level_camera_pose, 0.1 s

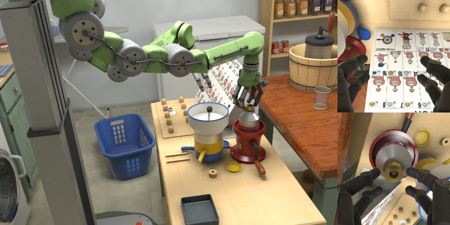R 271 623 1239, -4 100 6, -84 0 -55, 42, tips 18 -29 146, 18 29 146, -18 29 147, -18 -28 146. L 113 597 1431, 33 94 5, -12 0 99, 88, tips 18 52 146, 18 -52 147, -18 -52 147, -18 52 147. Base. Camera 856, -3 46 89, 100 7 0
R568656560496600506416500445042t500500500i500500500m500500500r500500500 L528649608533594505488500599088t500500500i500500500m500500500r500500500 B500500500

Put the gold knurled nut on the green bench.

R570655561499600506400500493042 L528649608534594505488500599088
